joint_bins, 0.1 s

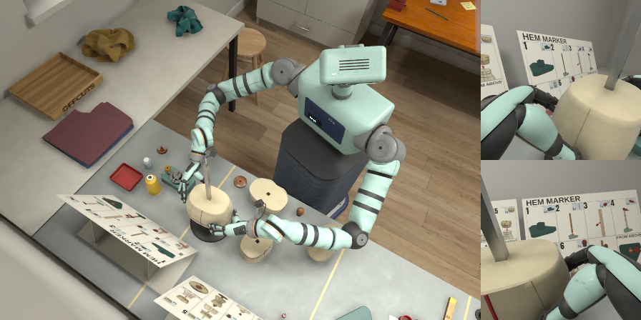R joints 54 48 -31 101 65 -59 93, 634 -111 160, 15 74 -65, 98 -19 1, 81, tips 11 -13 102, 16 89 104, 3 85 105. L joints 58 35 -30 89 80 -56 69, 624 18 158, -9 -81 -59, -99 11 -1, 81, tips 11 12 103, 16 -88 104, 2 -85 106. Torso joints 175. Base. Camera 906 375 1263, -37 -38 -85, -75 66 3

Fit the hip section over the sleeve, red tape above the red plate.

128 129 128 129 129 128 128 255 129 124 126 129 133 126 128 132 127 128 129 128 129 129 127 128 255 128 131 126 129 123 126 128 123 126 128 128 128 128
